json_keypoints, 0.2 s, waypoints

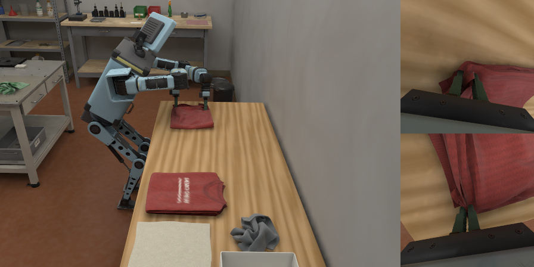R 361 9 31, 0 -21 -98, 5 -98 21, 6. L 567 3 20, 2 -26 -96, 5 -96 27, 21. Base. Camera 543 -2153 1041, 0 87 -49, 100 2 2
{"right": {"points": [360.7, 34.5, 148.8, 360.2, 22.1, 28.8, 361.6, -3.4, 34.2]}, "left": {"points": [564.4, 34.3, 135.2, 567.7, -17.2, 25.0, 565.5, 22.3, 14.1]}, "base": [0.0, 0.0, 0.000]}

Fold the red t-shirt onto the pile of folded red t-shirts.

{"right": {"points": [361.0, 34.2, 148.7, 360.5, 21.0, 28.8, 361.7, -2.8, 33.8]}, "left": {"points": [564.2, 33.4, 131.3, 567.4, -17.5, 20.8, 565.2, 21.1, 10.2]}, "base": [0.0, 0.2, 0.000]}
